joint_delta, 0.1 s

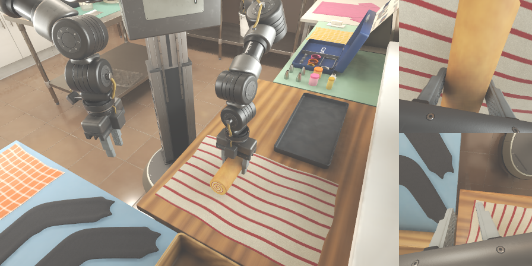R joints 108 33 -125 97 -64 12 93, 548 -295 1015, 0 0 -100, -85 52 0, 33. L joints 80 -7 -116 48 -65 9 97, 590 38 852, -1 0 -100, 78 62 -1, 57. Torso joints 823. Base. Camera 1096 -227 1482, -72 22 -65, 32 95 -4

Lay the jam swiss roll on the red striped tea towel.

R481483507473501498404500 L468424423334530587452498 B500500500
